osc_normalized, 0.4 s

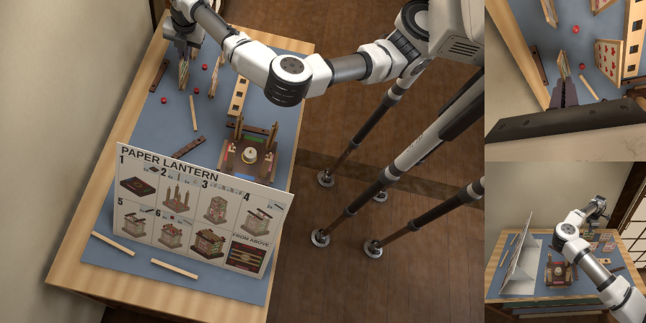R 829 5 948, 5 0 -100, -100 3 -5, 4. Base. Camera 575 753 1852, 1 -44 -90, -97 -21 10

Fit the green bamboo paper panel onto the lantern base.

[-0.087, 0.055, 0.465, -0.001, 0.013, -0.419, 0.99, 0.000, 0.000, 0.000]
